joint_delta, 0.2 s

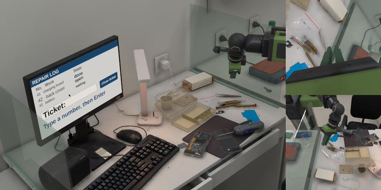R joints 61 3 -33 -82 169, 196 -555 129, -41 -38 -83, -62 -55 56, 12. Torso joints 601. Camera 1571 524 1010, -54 -68 -49, -76 65 -5

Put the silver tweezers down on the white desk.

R502500504500498500 T507
